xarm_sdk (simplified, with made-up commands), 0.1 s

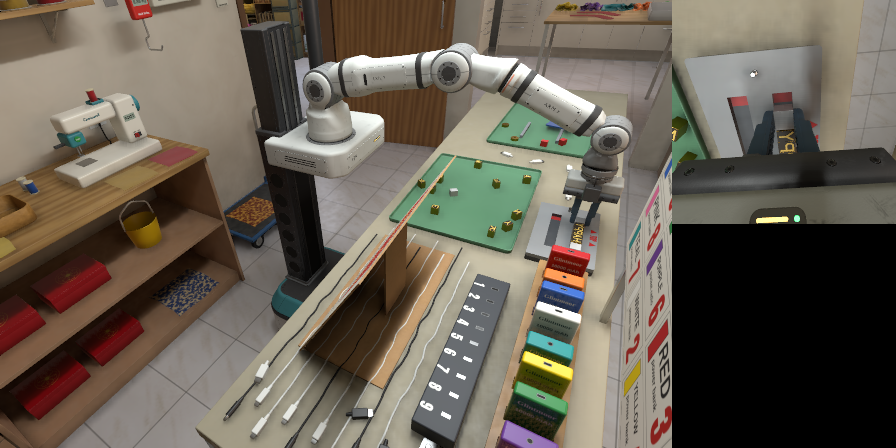R 809 -15 39, 0 0 -100, 100 1 0, 21. Base. Camera 737 -964 642, -47 65 -59, 84 53 -9
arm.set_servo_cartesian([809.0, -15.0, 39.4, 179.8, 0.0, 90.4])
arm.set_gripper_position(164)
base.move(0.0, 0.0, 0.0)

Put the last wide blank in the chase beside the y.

arm.set_servo_cartesian([809.3, -17.0, 35.0, 179.8, 0.0, 90.4])
arm.set_gripper_position(118)
base.move(0.1, 0.0, 0.0)
